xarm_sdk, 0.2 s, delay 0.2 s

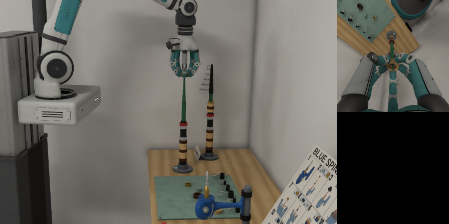R 496 226 396, -1 4 -100, -7 100 4, 27, tips 0 -21 146, 20 -7 146, 13 17 146, -13 18 146, -21 -7 147. Camera 629 -1504 681, -11 96 -25, 99 11 1
arm.set_servo_cartesian([496.3, 225.9, 395.9, 177.6, -0.3, -176.0])
arm.set_gripper_position(146)
arm.move_thumb(0.0, -21.1, 146.5)
arm.move_index(19.8, -6.5, 146.1)
arm.move_middle(12.8, 17.3, 146.4)
arm.move_ring(-12.9, 18.0, 146.4)
arm.move_little(-21.1, -7.0, 146.5)

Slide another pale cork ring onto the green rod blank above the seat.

arm.set_servo_cartesian([495.9, 223.1, 338.3, 162.6, -0.3, -175.9])
arm.set_gripper_position(66)
arm.move_thumb(0.0, -19.1, 145.5)
arm.move_index(18.3, -6.1, 145.6)
arm.move_middle(10.8, 14.3, 145.4)
arm.move_ring(-10.7, 15.3, 145.0)
arm.move_little(-17.8, -6.0, 145.0)
